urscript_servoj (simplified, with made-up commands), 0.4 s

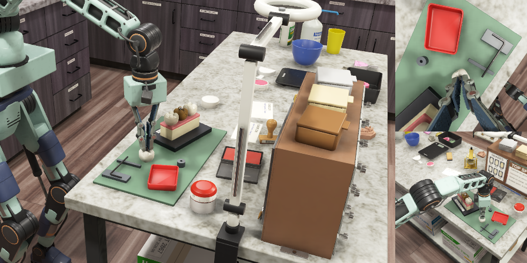R joints 32 53 33 69 -29 64 -135, 636 -152 62, 2 0 -100, -68 -73 -1, 6. Torso joints 394. Base. Camera 1164 -1109 701, -33 81 -48, 92 40 5
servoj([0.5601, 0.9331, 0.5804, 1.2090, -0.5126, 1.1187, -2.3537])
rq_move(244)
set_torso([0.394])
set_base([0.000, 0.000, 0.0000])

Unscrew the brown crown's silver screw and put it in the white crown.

rq_move(221)
